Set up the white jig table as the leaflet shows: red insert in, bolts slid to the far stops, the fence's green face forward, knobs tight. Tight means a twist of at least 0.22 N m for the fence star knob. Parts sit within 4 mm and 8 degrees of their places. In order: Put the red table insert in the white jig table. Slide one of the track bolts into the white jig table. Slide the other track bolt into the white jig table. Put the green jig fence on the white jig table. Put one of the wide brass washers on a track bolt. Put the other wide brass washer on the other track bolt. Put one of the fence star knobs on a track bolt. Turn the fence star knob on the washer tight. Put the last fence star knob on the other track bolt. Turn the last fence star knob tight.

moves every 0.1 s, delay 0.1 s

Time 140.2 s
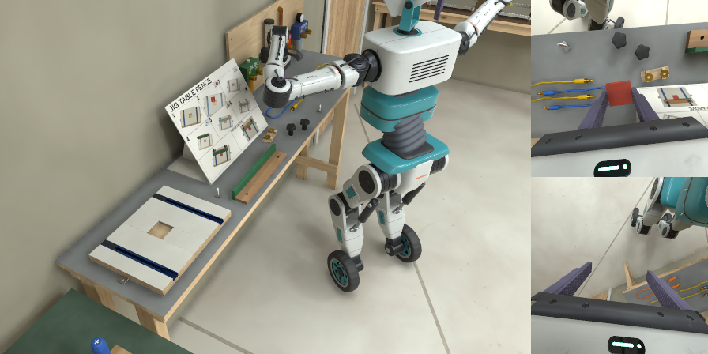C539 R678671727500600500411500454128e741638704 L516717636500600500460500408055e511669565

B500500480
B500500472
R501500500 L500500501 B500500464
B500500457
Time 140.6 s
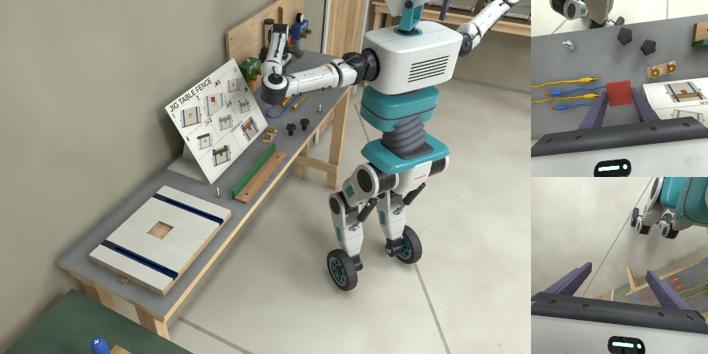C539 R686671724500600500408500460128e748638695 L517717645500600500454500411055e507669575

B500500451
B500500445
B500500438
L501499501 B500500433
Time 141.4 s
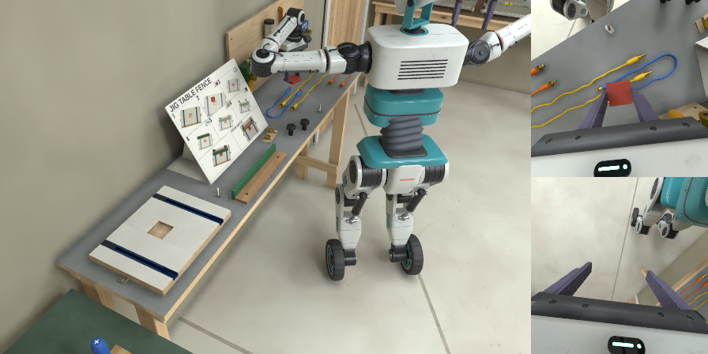C539 R722671698500600500400500498128e769639646 L537717689500600499424500435055e501668631

B500500420
B500500420
B500500421
B500500422
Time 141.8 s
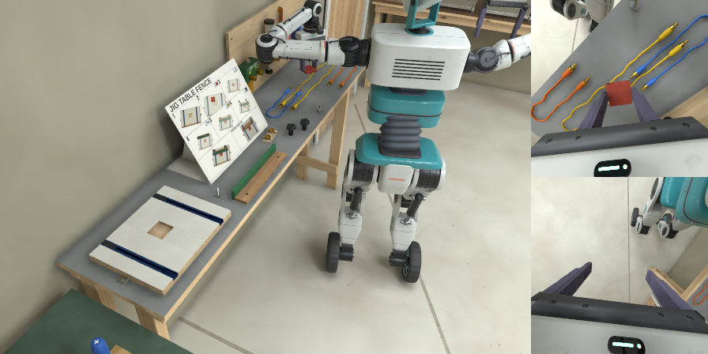C539 R739671675500600500403499522128e772639612 L557717713500600499410500456055e508668665

B500500424
B500500428
B500500432
B500500436
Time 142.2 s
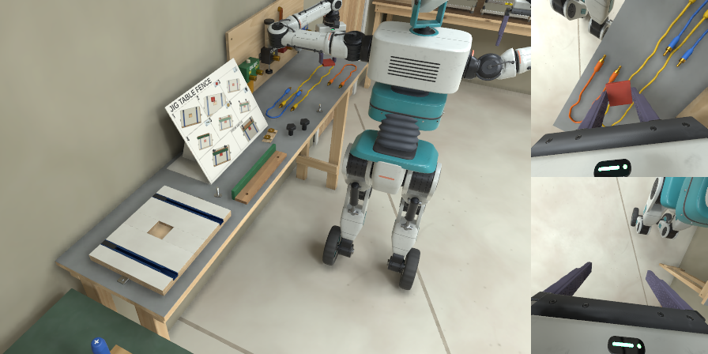C539 R750671650500600500410499544128e767639582 L581717729500600500402499478055e522668693

B500500441
R500500501 B500500447
L499500500 B500500454
B500500461
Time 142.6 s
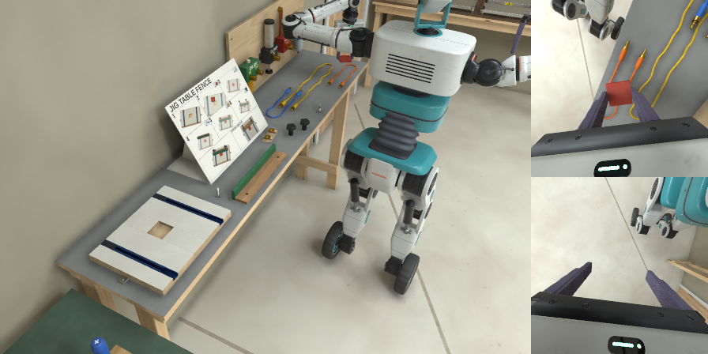C539 R753671630500600500420500560128e759639562 L602717737499600500400499496055e536668711

B500500468
B500500476
B500500484
R500500501 L499500500 B500500492
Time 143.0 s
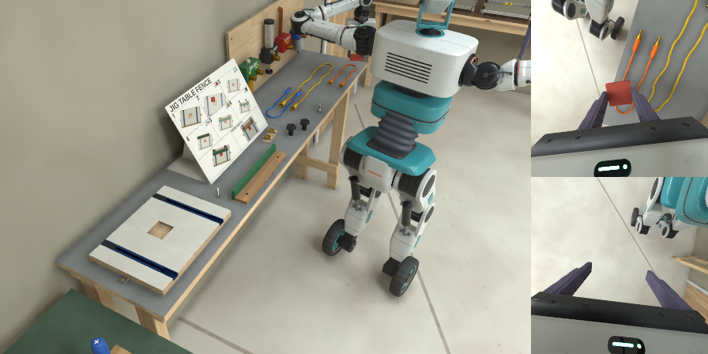C539 R754671620500600500425500567128e755639552 L612717740500600500400500505055e544669719

B495500501
B483499511
B467499520
B455499527
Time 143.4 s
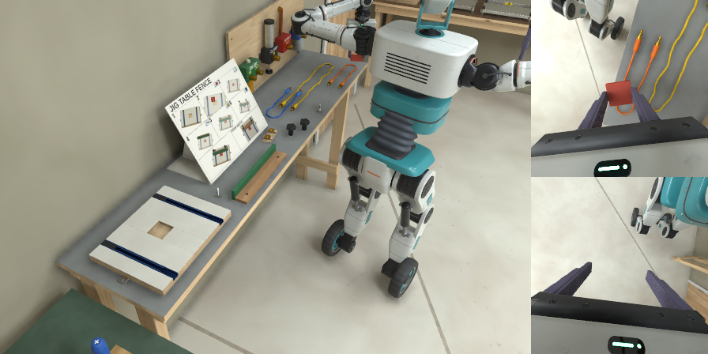C539 R751671618499600500424500566128e752638550 L608718736499600499400499504055e536669711

R497499499 L498499498 B449499531
L499500499 B450499531
L500500500 B457499527
B469499520
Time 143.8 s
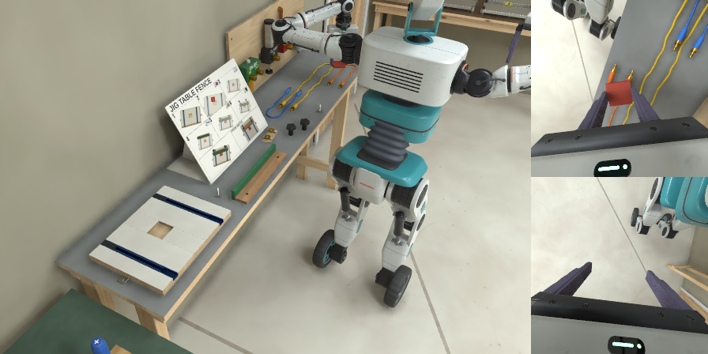C539 R736671611500600500419500558128e744638545 L582717715500600500400500494055e514669684

R502501500 B485499510
L502501502
R502501502 B501500500
B500500501
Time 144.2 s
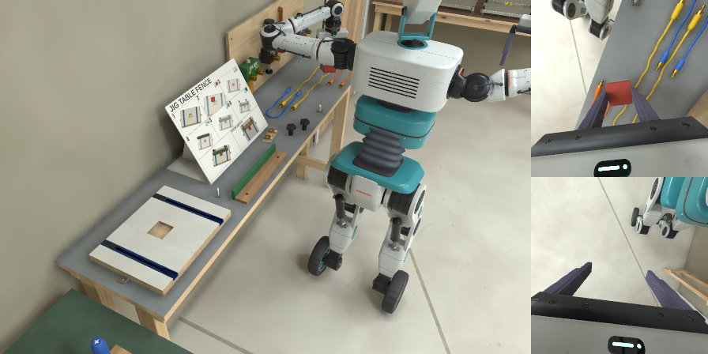C539 R732671609500600500417500556128e742638543 L576717709500600500400500492055e510669679

B497500502
B495500502
B494500503
B494500504
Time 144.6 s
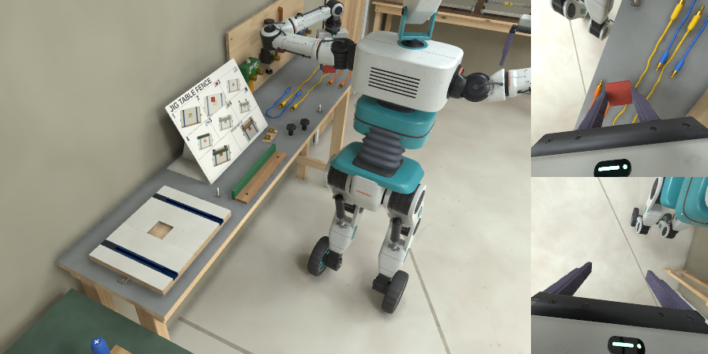C539 R732671609500600500417500555128e742638543 L574717708500600500400500491055e509669676

B493500505
B492500505
B491500505
B491500505
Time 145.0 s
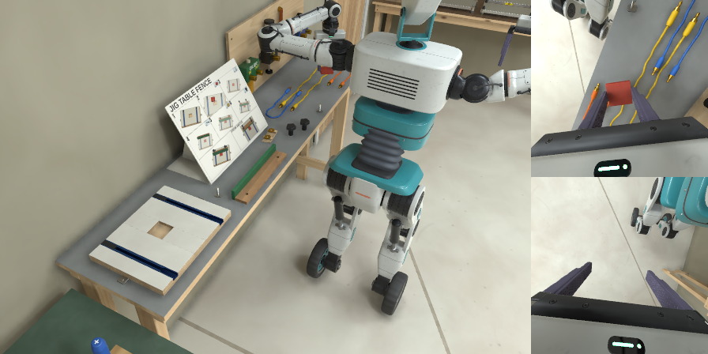C539 R729671608500600500416500554128e741638542 L571717705500600500401500490055e505669672

B491500506
B491500506
B490500506
B490500506
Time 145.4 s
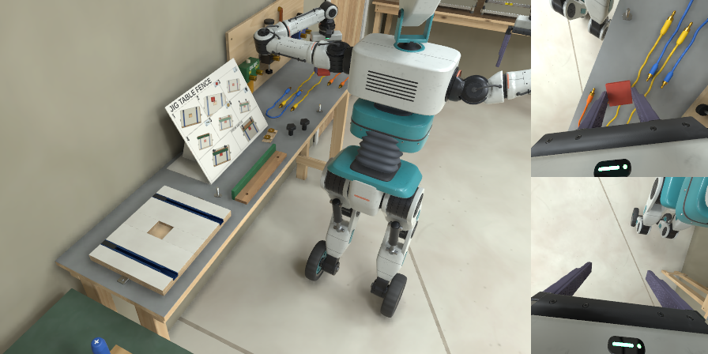C539 R727671606500600500415500553128e739638541 L567717700500600500401500488055e502669666

B490500507
B489500507
B489500506
B490500506
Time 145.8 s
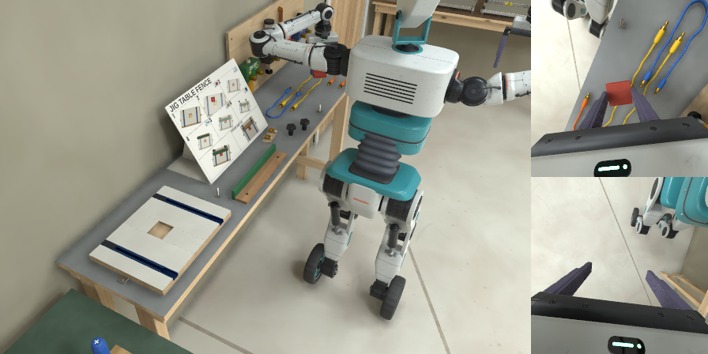C539 R724671605500600500414500551128e738638539 L562717695500600500401500486055e497669660

B490500506
B491500506
B491500506
B492500505
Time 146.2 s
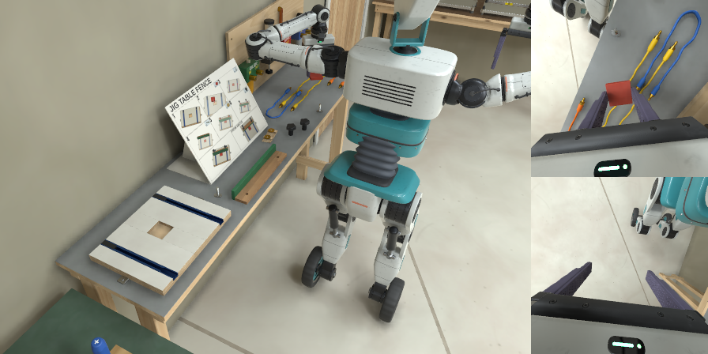C539 R721671603500600500413500549128e736638538 L557717691500600500401500484055e494669654

B492500505
B493500505
B493500504
B494500503
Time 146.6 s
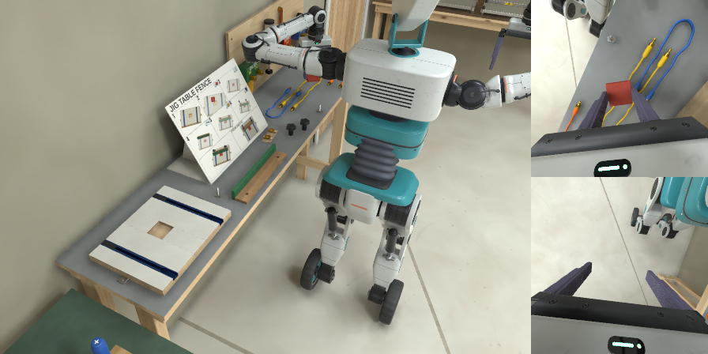C539 R719671602500600500412500548128e735638537 L554717687500600500402500482055e491669649

B496500503
B497500502
B497500502
hold
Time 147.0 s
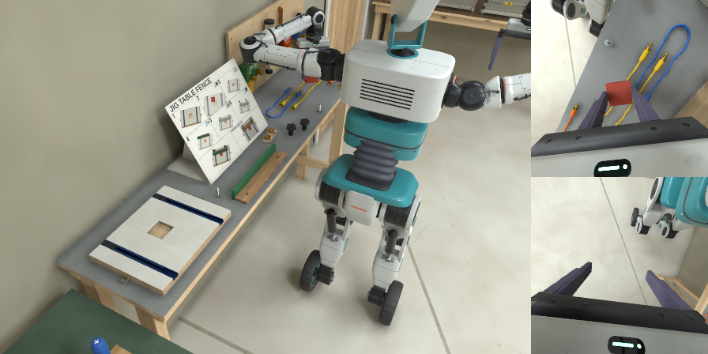C539 R718671601500600500412500547128e735638536 L552717685500600500402500482055e490669647

hold
hold
B499500500
hold
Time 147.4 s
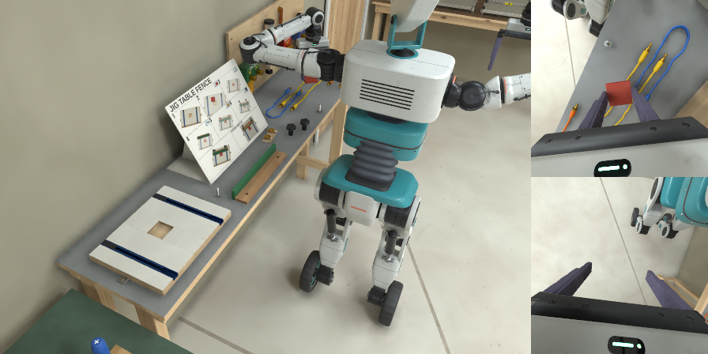C539 R718671601500600500412500547128e735638536 L552717684500600500402500481055e490669647

B499500501
B498500501
B498500501
B498500502
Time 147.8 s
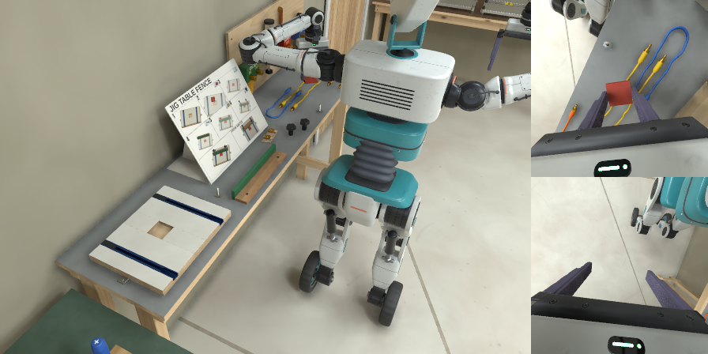C539 R717671601500600500412500547128e734638536 L551717684500600500402500481055e489669646

B497500502
B497500502
B497500502
B497500502
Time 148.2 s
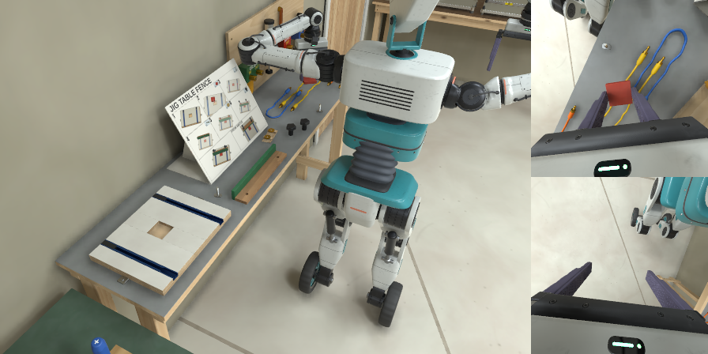C539 R717671600500600500411500546128e734638536 L550717682500600500402500481055e488669644

B496500502
B496500502
B496500503
B496500503
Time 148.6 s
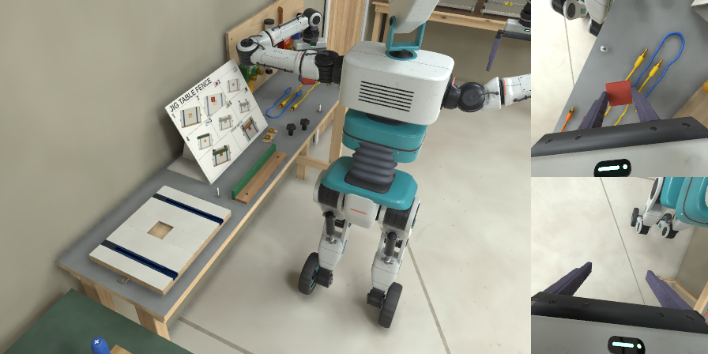C539 R716671599500600500411500546128e733638535 L548717680500600500402500480055e487669642

B495500503
B495500503
B495500503
B495500503
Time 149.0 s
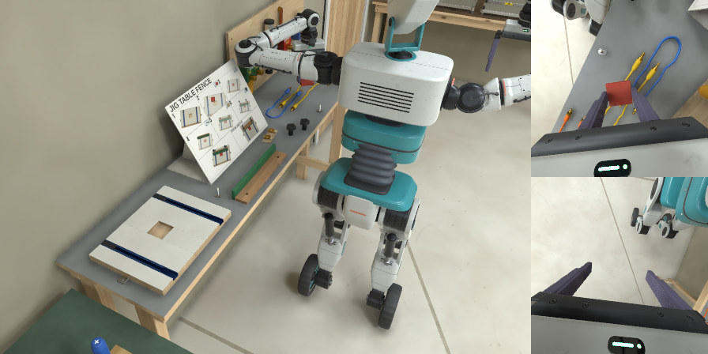C539 R714671598500600500411500545128e733638534 L546717678500600500402500479055e485669639

B495500503
B495500503
B495500503
B495500503
